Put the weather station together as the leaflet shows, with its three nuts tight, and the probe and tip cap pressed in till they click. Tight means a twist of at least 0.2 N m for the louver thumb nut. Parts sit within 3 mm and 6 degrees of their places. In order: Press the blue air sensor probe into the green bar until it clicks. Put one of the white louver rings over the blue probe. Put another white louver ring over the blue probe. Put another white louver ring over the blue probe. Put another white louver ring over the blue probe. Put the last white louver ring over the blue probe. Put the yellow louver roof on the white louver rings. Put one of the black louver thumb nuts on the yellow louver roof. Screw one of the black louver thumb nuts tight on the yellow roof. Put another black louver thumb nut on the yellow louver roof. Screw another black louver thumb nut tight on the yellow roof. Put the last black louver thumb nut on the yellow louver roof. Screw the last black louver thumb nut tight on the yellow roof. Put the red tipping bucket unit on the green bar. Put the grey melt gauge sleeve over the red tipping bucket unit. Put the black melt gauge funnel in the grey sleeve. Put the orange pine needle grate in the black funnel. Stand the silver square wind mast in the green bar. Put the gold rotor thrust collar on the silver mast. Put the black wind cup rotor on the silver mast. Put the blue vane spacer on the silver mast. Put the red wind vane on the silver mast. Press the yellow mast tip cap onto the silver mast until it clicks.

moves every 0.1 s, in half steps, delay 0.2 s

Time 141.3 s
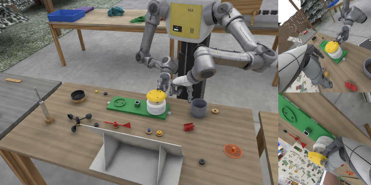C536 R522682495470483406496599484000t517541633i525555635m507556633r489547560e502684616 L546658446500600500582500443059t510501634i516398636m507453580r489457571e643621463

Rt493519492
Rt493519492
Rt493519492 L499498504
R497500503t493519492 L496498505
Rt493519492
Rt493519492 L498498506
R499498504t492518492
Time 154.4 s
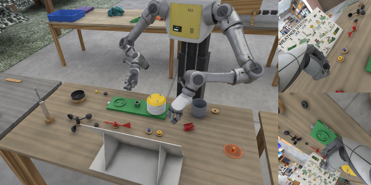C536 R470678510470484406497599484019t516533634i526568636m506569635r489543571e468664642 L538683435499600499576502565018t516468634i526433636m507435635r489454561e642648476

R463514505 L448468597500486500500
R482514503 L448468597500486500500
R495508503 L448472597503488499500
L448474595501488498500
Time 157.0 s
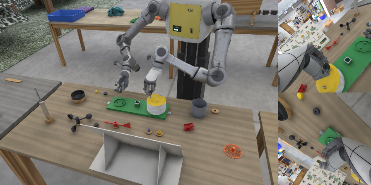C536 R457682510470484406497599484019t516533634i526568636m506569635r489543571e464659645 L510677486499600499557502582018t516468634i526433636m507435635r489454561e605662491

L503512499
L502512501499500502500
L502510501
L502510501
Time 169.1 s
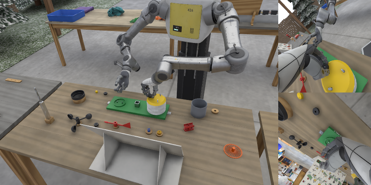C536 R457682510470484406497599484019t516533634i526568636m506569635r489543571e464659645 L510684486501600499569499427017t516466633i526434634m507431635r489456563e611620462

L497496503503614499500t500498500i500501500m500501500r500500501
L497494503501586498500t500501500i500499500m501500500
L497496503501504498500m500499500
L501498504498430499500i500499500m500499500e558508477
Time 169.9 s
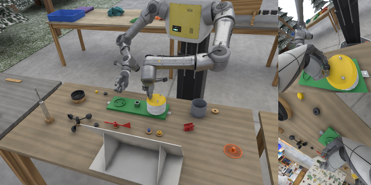C536 R457682510470484406497599484019t516533634i526568636m506569635r489543571e464659645 L509683486501600499523499403022t515469634i526432635m507430635r489455562e597618466

L503498505501390504500m500499500r500501502e583548504
L503498505501392504500r500501503e563586525
L503498505499390504500t500501501i500499501r500501505
L501498503499388504500t500501501m499502500r500500507
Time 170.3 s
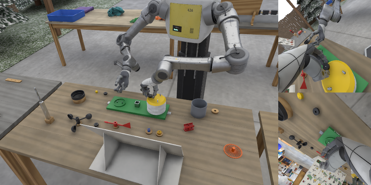C536 R457682510470484406497599484019t516533634i526568636m506569635r489543571e464659645 L510683486502600500587498450025t515470633i526429635m507427635r489456563e616623463

L499498502497388503500t500498501i500503500m499505500r500500506
L499498502497386501500t500497501i500505500m500505500
L499498502496386501500t501496500m500505500
L501500503496398499500t500499500i500499500m501500500
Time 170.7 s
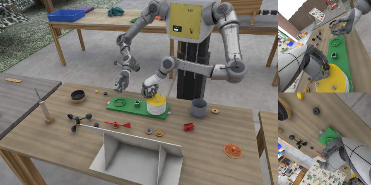C536 R457682510470484406497599484019t516533634i526568636m506569635r489543571e464659645 L510683486500600502596499527025t515470634i526429635m507429635r489456570e620643472

L503498503496436499500t500493498i499501499m500503498r500500499
Lt501488496i499504498m500505497r500500497
Lt501486496i499507498m499508497
L502498501t501487496r500500497
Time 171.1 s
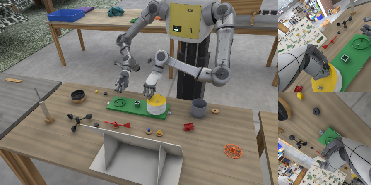C536 R457682510470484406497599484019t516533634i526568636m506569635r489543571e464659645 L509683486499600501558499582021t515468634i526432635m507431635r489456571e608656484

L502498501498510499500t500492498i499504499m500505498r500500497
L502498501500550500500t500492498r500500497
L502498501500590500500t500491498r500500497e565446443
L504498499500608500500t500490497r500499497
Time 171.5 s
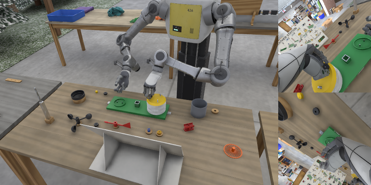C536 R457682510470484406497599484019t516533634i526568636m506569635r489543571e464659645 L509683486500600500558500581018t516467634i526433635m507433635r489456567e608656484

L504498499502612501500t500488497i499504499m500505498r500499497
L502498501504614501500t500487496i499505499m499506498r500499497
L502498501504614501500t500487496i499506499m499507498
L503498499504610501500t500487496r500499498
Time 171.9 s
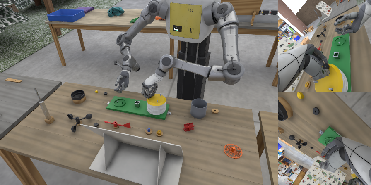C536 R457682510470484406497599484019t516533634i526568636m506569635r489543571e464659645 L510683486501600499597499523018t516467634i525433635m507432634r489455563e619643472

L501498498504608501500t500487496
L501498498502608501500t500487496i499505498r500499499
L500498500502610501500t500487496
L500498500504612499500t500487497
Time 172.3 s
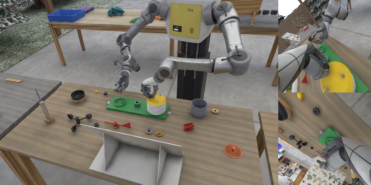C536 R457682510470484406497599484019t516533634i526568636m506569635r489543571e464659645 L510683486501600499584499445017t516466634i525433635m506433635r489454561e615622462

L499496502503614499500t500491498i499504499m500505499
L499496504501614498500t500497499i500502499m500502499
L499498504501600498500t500501500i500500501m500500499
L501498504501524498500i500499500m500499500
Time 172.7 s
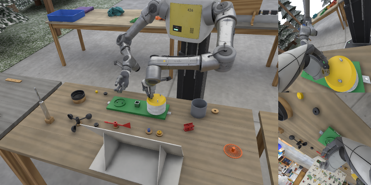C536 R457682510470484406497599484019t516533634i526568636m506569635r489543571e464659645 L510683486499600500518500402017t516466634i525433635m506433635r489454560e596618466

L501498503499440497500t500501500e549506480
L506498500499396497500i500499499m500498500
L509498499500388500500t500501499i500498500m500497500
L506498500499386502500
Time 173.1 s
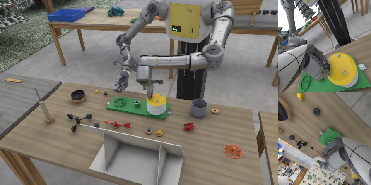C536 R456682510470484406497599484019t516533634i526568636m506569635r489543571e464659645 L509683486500600500499500400021t515469634i526431635m506432635r489454560e590618468

L503500503499386502500
L503500505501390503500e584544502
L503500505501392504500i500499500r500500501e567580522
L503500503501390504500t500501501m500499500r500502504
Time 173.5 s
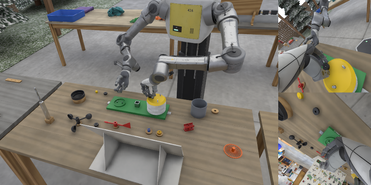C536 R457682510470484406497599484019t516533634i526568636m506569635r489543571e464659645 L510683486502600499572498431024t515470633i526429635m506429635r489454560e611619462

L501498504499388504500t500502501i500501500m501500500r500503511
L499498502497386503500t500498501i500504500m501504500
L499500502497386501500t501496500i500504500
L501500503497386501500i500504500m500504500
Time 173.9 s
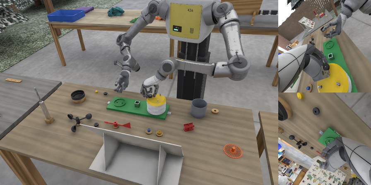C536 R457682510470484406497599484019t516533634i526568636m506569635r489543571e464659645 L510683486501600501600499503026t515471634i526429635m506429635r489456565e621637468

L501500503496396501500t500499500i500501500m500501500
L501500503496468499500t500493498i499502499m500503498r500500499
L501500503496552499500t501487497i499505498m500505498r500500497
L504498499498600499500t501485496i499506498m500507497e560432438
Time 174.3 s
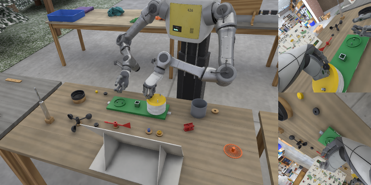C536 R457682510470484406497599484019t516533634i526568636m506569635r489543571e464659645 L509683486499600501568500574020t515469634i526432635m507432635r489457571e611654482

L504498499500612500500t501485496r500500497
L503498499502614501500t501486496i499506499m500507498r500500497
L503498499502614501500t501486496i499507498r500500497
L503498499502610501500t501486496r500500497
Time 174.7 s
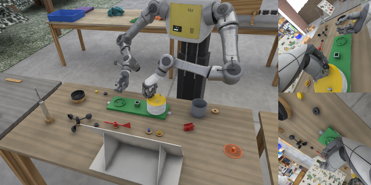C536 R457682510470484406497599484019t516533634i526568636m506569635r489543571e464659645 L510683486501600500596499527018t516467634i526433635m507433635r489457568e619643472

L501498498502608501500t501486496i499506498r500499497e451412469
L501498498502608501500t501486495r500499497
L500498500504612499500t501486496r500499497
L500498500504614499500t501486496r500499498
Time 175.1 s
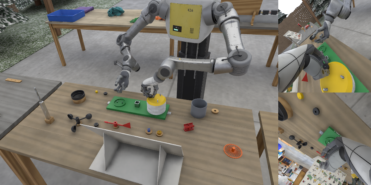C536 R457682510470484406497599484019t516533634i526568636m506569635r489543571e464659645 L510684486501600499586499449017t516467634i526434635m507433635r489456564e616622462

L499496502503614499500t500489497i499506498m500506497
L499496504501614498500t500495499i499502499m500503499
L499498504501608498500t500500499i500499500m500500501r500501501
L499496504501542498500t500501500m500499500e449490521
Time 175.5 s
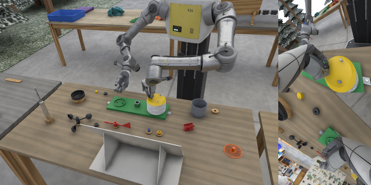C536 R457682510470484406497599484019t516533634i526568636m506569635r489543571e464659645 L510683486499600500523500403017t516466634i526433635m507433635r489455561e598618465

L501498503499454497500
L506498500499402497500i500499500m500498500
L509498499500388500500t500501500i500498500m500497500e603510466
L506500502499386502500t500502500i500497500m500497500
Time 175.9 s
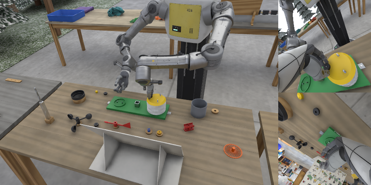C536 R456682510470484406497599484019t516533634i526568636m506569635r489543571e464659645 L509683486500600500496500400021t515469634i526432635m507432635r489456562e589617468

L503500503499388502500
L503500505501390503500t500500499e587538497
L503498505501392504500t500501500i500499500m500498500r500500504e572576517
L503498503499390504500r500501506
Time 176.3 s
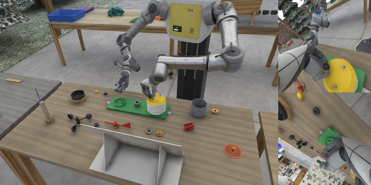C536 R457682510470484406497599484019t516533634i526568636m506569635r489543571e464659645 L510684486502600499570498428026t515470634i526429635m507429635r489456562e610618462

L501498503499388504500t500502501i499500500m500501500r500501508
L499500504499388504500t500498500i499504500m500505500
L499500504497386501500t501496500
L499500502496386499500t501495500i500504500m500505500
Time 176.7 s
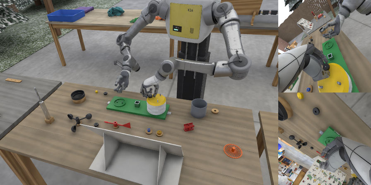C536 R457682510470484406497599484019t516533634i526568636m506569635r489543571e464659645 L510683486501600501600499499028t515472634i526428635m507427635r489457568e621635467

L501500503496388499500i500503500m500501500
L503500503496418501500t499500500i501500500
L503500503496462499500t500493498i500502499m500502499r500499499
Lt501487496i499505498m499506497r500500497
